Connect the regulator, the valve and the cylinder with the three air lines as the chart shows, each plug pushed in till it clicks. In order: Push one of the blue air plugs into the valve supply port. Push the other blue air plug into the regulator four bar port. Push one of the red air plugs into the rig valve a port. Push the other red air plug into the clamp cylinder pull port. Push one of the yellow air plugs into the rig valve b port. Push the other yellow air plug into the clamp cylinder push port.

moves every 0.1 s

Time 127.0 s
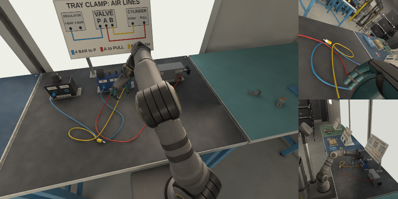C549 R468619358495600499418496443030t513519604i517561605m503561605e506561302 E488549

R467507432501469498500
R466506432501469498500
R467506432501469498500
R468506433500470498500
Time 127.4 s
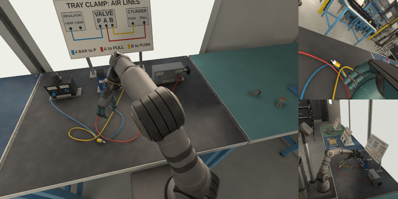C549 R457621337498600500441499419030t513519604i517561605m503561605e505557293 E488549

R469506436500471498500e491498478
R474506446500475498500
R479504457500480498500
R486503470500486499500
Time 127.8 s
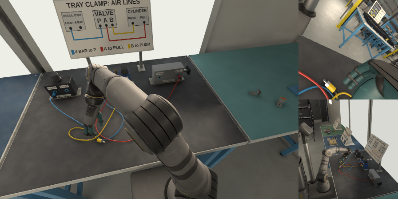C549 R448622316500600500465500406030t513519604i517561605m503561605e502556283 E488549

R491501480500491500500
hold
hold
R500500499
